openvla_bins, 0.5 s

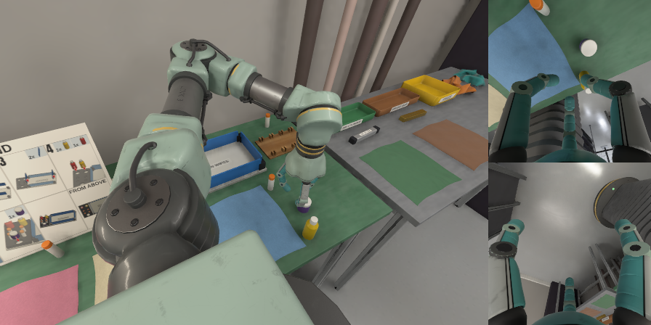R 465 508 -118, 0 71 71, -47 -62 62, 142, tips 0 -82 147, 71 41 147, -71 41 147. L 141 78 590, 0 70 71, 89 -33 32, 40, tips 0 28 147, 24 -14 147, -24 -14 147. Base. Head 62 45. Camera 617, 0 -71 -71

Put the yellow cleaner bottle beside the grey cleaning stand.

128 128 128 128 128 128 255 128 128 128 128 128 128 128 128 128 156 158 111 128 128 128 71 128 128 128 128 128 128 128 128 128 128 128 128 128 128
